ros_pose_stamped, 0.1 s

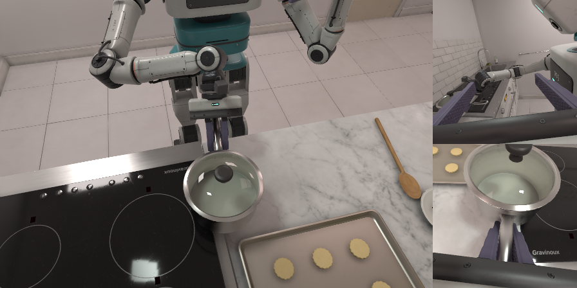R 615 -108 93, 64 -7 -76, -14 -99 -3, 21. L 279 131 363, 22 -97 -7, -98 -22 -3, 128. Camera 982 -211 699, -57 14 -81, 23 97 1
right_pose: {position: {x: 0.6147, y: -0.1084, z: 0.0928}, orientation: {x: 0.936, y: -0.071, z: 0.344, w: 0.011}}
right_gripper: {position: 0.0209}
left_pose: {position: {x: 0.2795, y: 0.1306, z: 0.3628}, orientation: {x: 0.566, y: -0.464, z: 0.539, w: 0.418}}
left_gripper: {position: 0.1280}

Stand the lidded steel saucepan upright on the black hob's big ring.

right_pose: {position: {x: 0.6237, y: -0.1522, z: 0.0974}, orientation: {x: 0.925, y: -0.127, z: 0.358, w: 0.037}}
right_gripper: {position: 0.0000}
left_pose: {position: {x: 0.2784, y: 0.1307, z: 0.3634}, orientation: {x: 0.565, y: -0.464, z: 0.539, w: 0.418}}
